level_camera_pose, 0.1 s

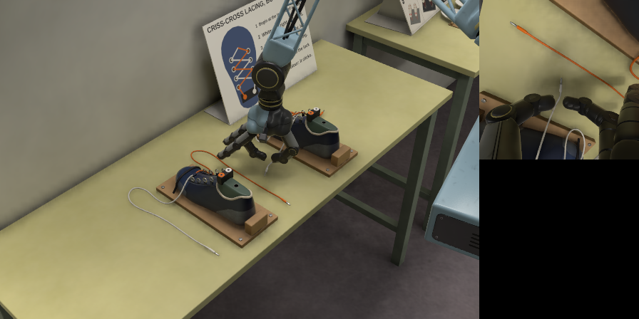R 59 1052 1283, -1 100 0, -96 -1 28, 12, tips 0 -19 158, 30 123 159, 0 16 160, -30 125 157. Base. Camera 1087, -1 63 77, 100 2 0
R515763571499600500404499528012t500500500i500500500m500500500r500500500 B500500500

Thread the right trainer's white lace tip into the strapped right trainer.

R515765571499600500404499527012i500502498
